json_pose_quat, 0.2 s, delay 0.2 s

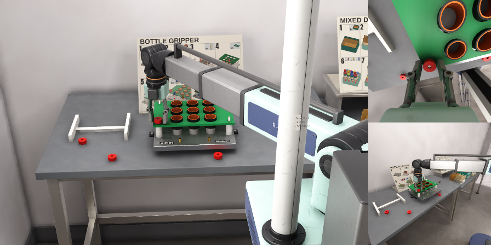R 691 440 112, 0 0 -100, -30 -95 0, 37. Camera -847 385 923, 88 -2 -48, -4 -100 -3
{"arm": {"position": [0.691, 0.440, 0.112], "rotation": [0.001, -0.989, 0.150, 0.000], "gripper": 0.037}}

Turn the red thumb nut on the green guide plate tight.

{"arm": {"rotation": [0.000, -0.951, -0.309, -0.001]}}
